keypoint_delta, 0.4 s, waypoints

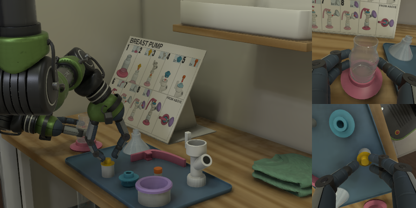R -131 468 1224, 0 100 0, -96 0 -27, 17, tips 0 -18 146, 12 16 147, -12 17 147. L -221 479 1448, 78 31 55, 58 0 -82, 43, tips 0 30 144, 12 -31 147, -12 -31 147. Base. Camera 1334, -1 27 96, 100 2 0

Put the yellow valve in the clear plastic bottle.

R500508500495501498503501500t500502500i500497500m500498500 L500500500491500512508500488t500465485i500531489m500531489 B500500500
